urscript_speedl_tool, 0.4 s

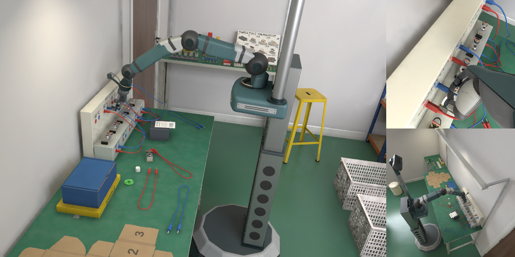R -360 841 1714, -39 74 -55, 11 63 77, 0, tips 17 39 105, 19 53 107, 7 45 62. Base. Camera 1824, 4 47 88, 100 -8 0

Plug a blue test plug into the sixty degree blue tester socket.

speedl(in_tool([-0.015, 0.003, -0.004, 0.00, 0.00, 0.00]), a=5)
rq_move(255)
set_thumb([0.000, 0.000, 0.000])
set_index([0.000, 0.000, 0.000])
set_middle([0.000, 0.000, 0.000])
set_base([0.001, 0.000, -0.001])
